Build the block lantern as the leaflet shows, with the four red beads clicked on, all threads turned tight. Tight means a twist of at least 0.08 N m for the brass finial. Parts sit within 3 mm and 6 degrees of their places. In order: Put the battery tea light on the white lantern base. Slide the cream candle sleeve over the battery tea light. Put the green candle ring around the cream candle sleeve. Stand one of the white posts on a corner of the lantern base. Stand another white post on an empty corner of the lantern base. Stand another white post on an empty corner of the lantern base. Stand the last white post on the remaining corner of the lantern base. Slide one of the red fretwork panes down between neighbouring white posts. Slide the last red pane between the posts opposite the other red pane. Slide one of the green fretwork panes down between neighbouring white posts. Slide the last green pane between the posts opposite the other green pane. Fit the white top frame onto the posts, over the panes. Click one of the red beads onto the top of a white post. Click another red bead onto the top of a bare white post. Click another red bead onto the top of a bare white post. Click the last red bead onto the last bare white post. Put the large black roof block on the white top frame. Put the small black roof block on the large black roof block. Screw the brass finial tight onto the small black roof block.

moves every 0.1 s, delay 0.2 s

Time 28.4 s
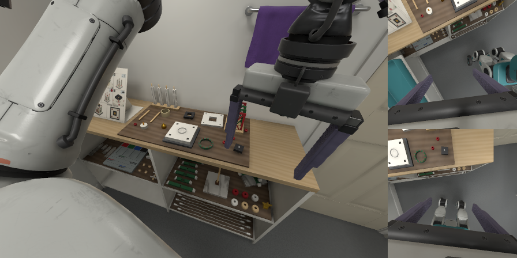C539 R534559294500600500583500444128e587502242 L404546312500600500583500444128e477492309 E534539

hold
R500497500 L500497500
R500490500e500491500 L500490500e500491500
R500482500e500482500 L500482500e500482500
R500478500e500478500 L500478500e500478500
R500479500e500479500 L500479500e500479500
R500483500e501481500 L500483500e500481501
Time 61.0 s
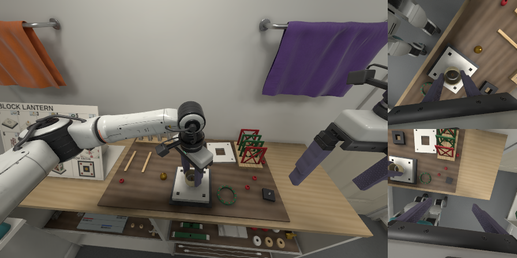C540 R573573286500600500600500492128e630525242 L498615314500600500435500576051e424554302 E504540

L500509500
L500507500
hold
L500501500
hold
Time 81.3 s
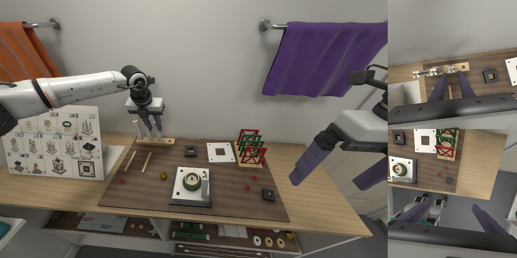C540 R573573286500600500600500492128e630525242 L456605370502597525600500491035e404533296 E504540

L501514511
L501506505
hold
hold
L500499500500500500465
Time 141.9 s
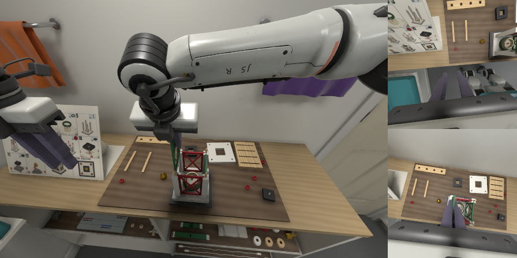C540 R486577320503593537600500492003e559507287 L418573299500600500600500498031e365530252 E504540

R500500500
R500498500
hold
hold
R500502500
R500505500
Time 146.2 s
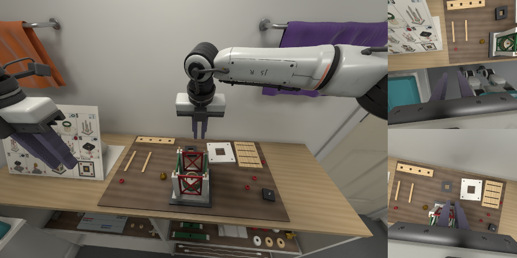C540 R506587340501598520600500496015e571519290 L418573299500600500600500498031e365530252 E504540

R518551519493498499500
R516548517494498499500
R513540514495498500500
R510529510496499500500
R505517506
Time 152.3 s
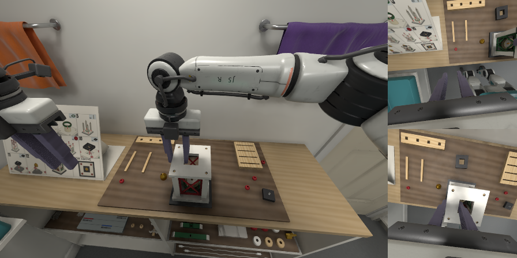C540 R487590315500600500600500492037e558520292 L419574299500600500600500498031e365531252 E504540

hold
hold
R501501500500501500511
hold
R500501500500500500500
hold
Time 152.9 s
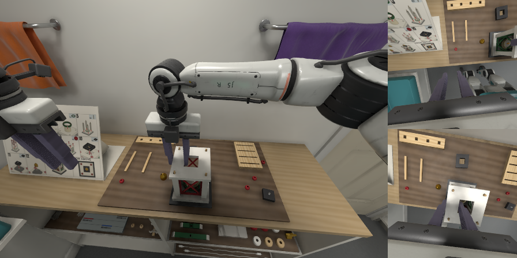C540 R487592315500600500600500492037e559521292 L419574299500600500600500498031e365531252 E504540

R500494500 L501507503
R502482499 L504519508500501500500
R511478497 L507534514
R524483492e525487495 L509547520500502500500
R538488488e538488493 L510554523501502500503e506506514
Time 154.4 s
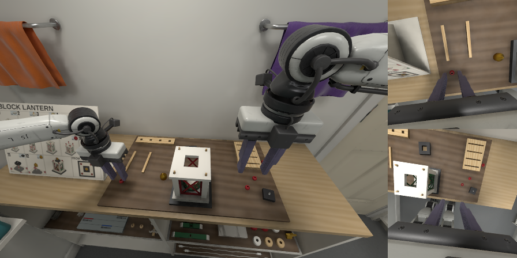C540 R540578297499600501600501492048e610516270 L428622319499600499600500492034e374539270 E504540

R552494483
R543494486
R531496490
R519498494
R508499498
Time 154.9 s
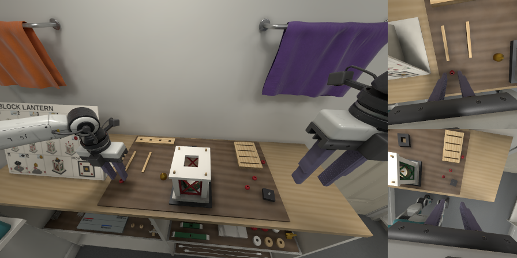C540 R567574288499600501600501492048e628523246 L428622319500600500600500492034e373538270 E504540

R502499500
hold
hold
L499508500
L499517500
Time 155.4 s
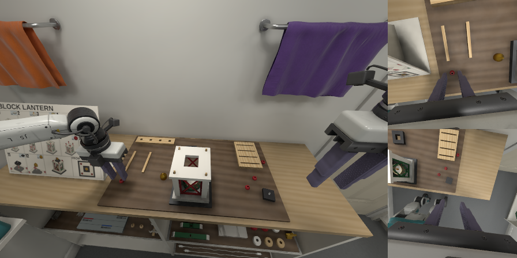C540 R573573286500600500600500492048e630525242 L428622319500600500600500492034e373538270 E504540

L499518500
L499515500
L500509499
hold
hold
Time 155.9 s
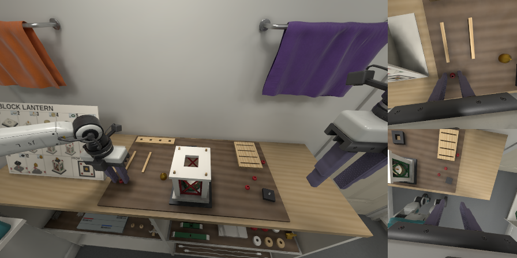C540 R573573286500600500600500492048e630525242 L427628319500600500600500492034e374541270 E504540

L500499500500500499474
hold
L500500501500500500500
hold
hold
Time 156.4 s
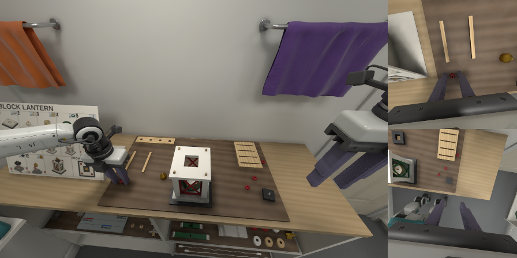C540 R573573286500600500600500492048e630525242 L427629319500600500600499492034e374541270 E504540

hold
hold
hold
L501489499
L505476498
L519469495
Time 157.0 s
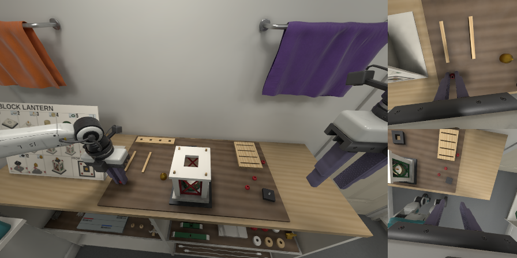C540 R573574286500600500600500492048e630525242 L427629319500600500600500492016e374541270 E504540

L533467492
L543465489e515484520
L547464488e522480525
L549463488e526483527
L549463488e528484526
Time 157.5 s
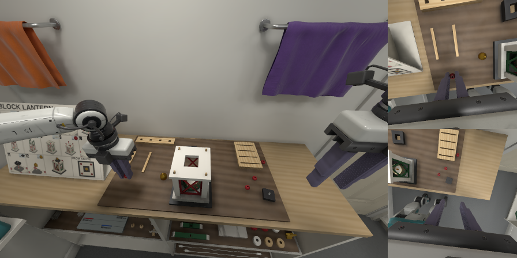C540 R573574286500600500600500492048e630525242 L440613316500600500600500492016e378535275 E504540

L549464487e532480525
L549464488e535477523
L547464489
L544467489
L536475490
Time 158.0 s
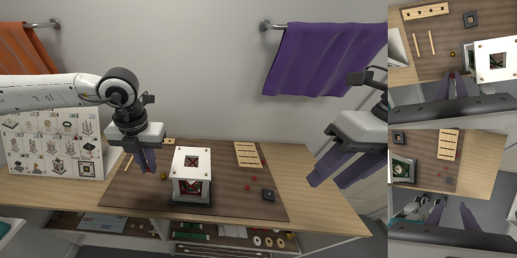C540 R573574286500600500600500492048e630525242 L467593309500600500600500492016e395524289 E504540

L527485493
L516501497
L507513499
L501512499
L500504500
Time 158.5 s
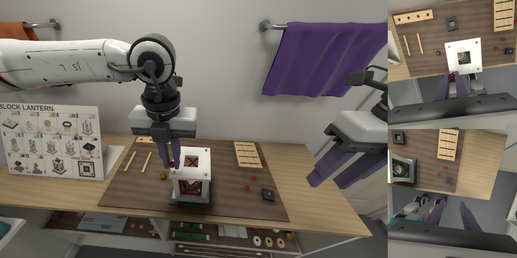C540 R573574286500600500600500492048e630525242 L485582304500600500600500492016e410518296 E504540

hold
L500500500
hold
L499502499
L499504499
L500505500
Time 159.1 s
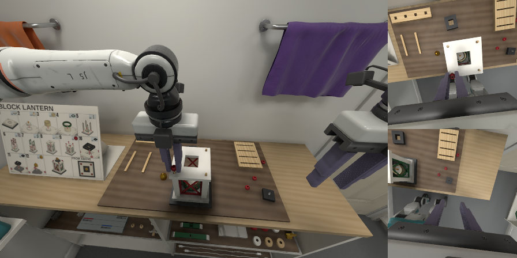C540 R573574286500600500600500492048e630525242 L485585304500600500600500492016e410519296 E504540

L500506501
L500507500
L500508500
L500508500
L500508500
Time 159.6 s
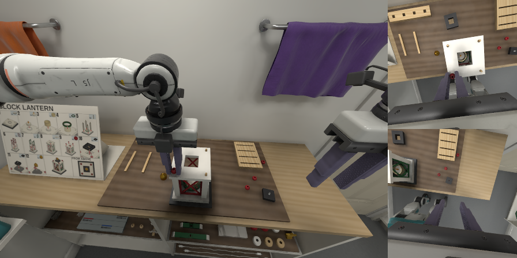C540 R573574286500600500600500492048e630525242 L485588304500600500600500492016e410521297 E504540

hold
hold
L500502500
L499498500
L499496500
L500495500e500493498
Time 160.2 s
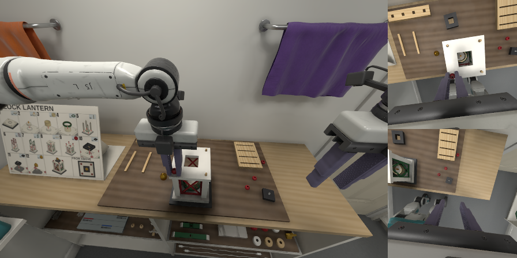C540 R573574286500600500600500492048e630525242 L485589304500600500600500492016e410521297 E504540

Le501495499
hold
hold
hold
L500502500
L500504500500500500512
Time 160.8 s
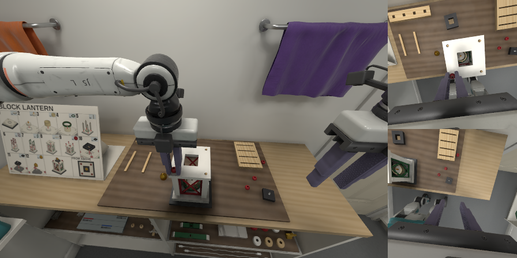C540 R573574286500600500600500492048e630525242 L485588304500600500600500492016e410520296 E504540

hold
hold
hold
hold
L500500500
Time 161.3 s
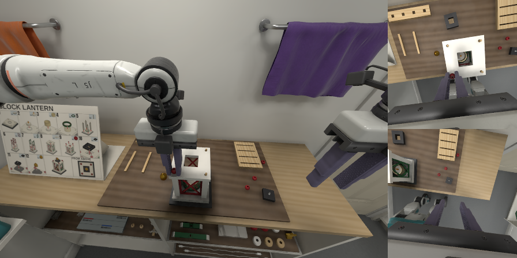C540 R573574286500600500600500492048e630525242 L485589304500600500600500492023e410521296 E504540

R499502501 L500498500
R495510505 L499488500
R491520510e496500510 L495478499
R485532517e493501518 L482480499
R480540522500500500486 L466486498500499500500
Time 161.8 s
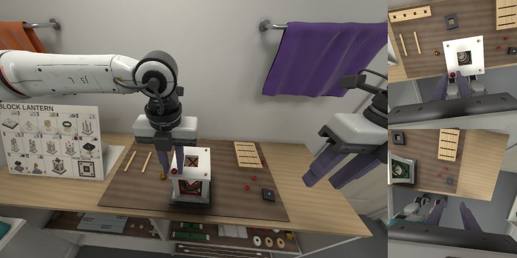C540 R571577288500600500600500492048e630525243 L484585304500600500600500492028e410520296 E504540

R478545524 L451491497500498500500
R478546524 L443492496
R478546524 L440492495500499500500e452507462
R478545524 L440493495500498501500e454509458
R479543523 L439494495499498501500e460513457
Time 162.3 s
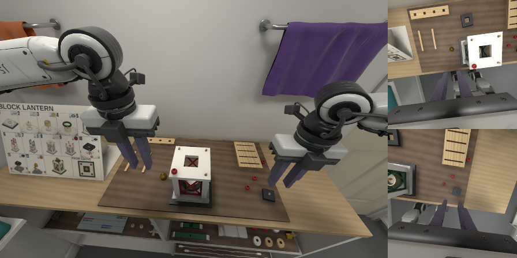C540 R560600300500600499600500492034e624529257 L461579302501600500600499494028e391520285 E504540

R481539521 L439493496e465515456
R486530515 L442493496499499501500e472514458
R491520510 L447494496500499501500
R496510506 L459495497500499501500
L472497498
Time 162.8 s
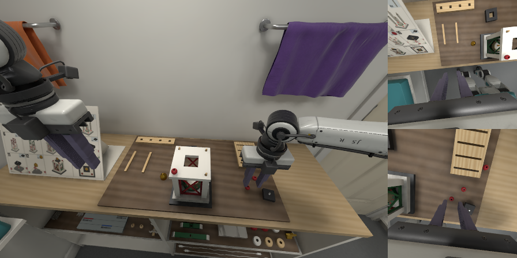C540 R551620310500600499600500492034e614537271 L429575300501600500600499497028e370527261 E504540

L486498499
L496500500
hold
hold
R500508500 L500500500
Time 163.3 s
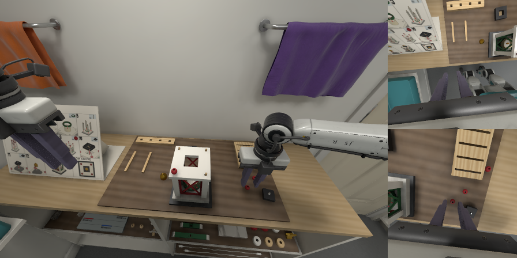C540 R550622311500600500600500492034e612538272 L418574299501600500600499497028e365531252 E504540

R501517500
R501519500
R501515500
R500508500
hold
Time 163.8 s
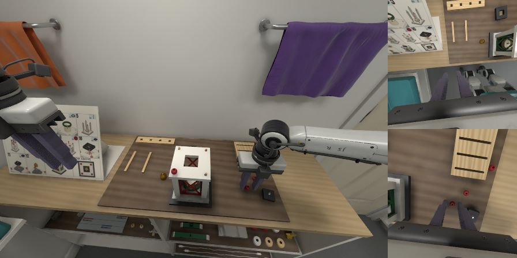C540 R550628311500600500600500492034e612541273 L418574299500600500600500497028e365531252 E504540

hold
R500500499500500500473
hold
hold
hold
hold
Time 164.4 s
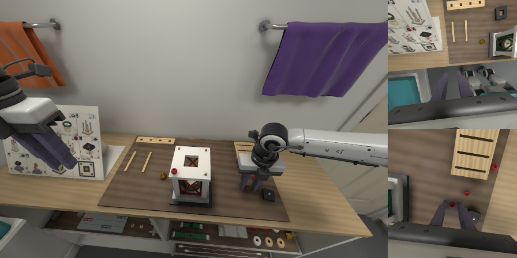C540 R550629311500600500600500492027e612542273 L418574299500600500600500497028e365531252 E504540

hold
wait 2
R499488501e500490501
R497475502
R488462504
R479455506
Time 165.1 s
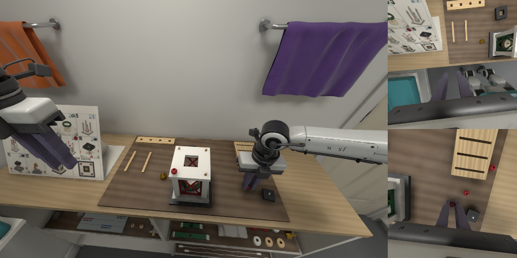C540 R550625312500600500600500492016e612540273 L418573299500600500600500497028e365531252 E504540

R471451509
R464450511
R459453513
R455457514
R454461515e456478518
